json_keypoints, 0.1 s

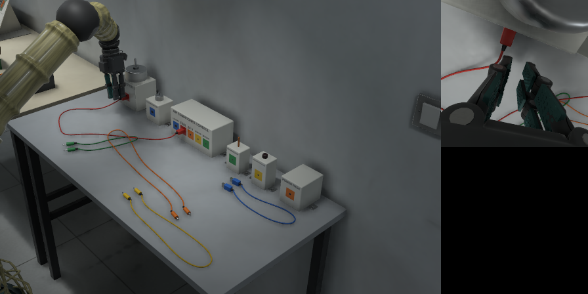R 756 166 86, -3 -18 -98, 16 -97 17, 20. Base. Camera -80 -1534 1005, 53 67 -53, 79 -61 2
{"arm": {"points": [759.9, 186.7, 203.9, 752.7, 185.0, 82.5, 758.9, 146.2, 89.2]}, "base": [0.0, 0.0, 0.000]}

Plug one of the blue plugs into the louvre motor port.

{"arm": {"points": [763.7, 132.6, 207.2, 755.5, 132.3, 85.6, 767.8, 91.8, 92.4]}}
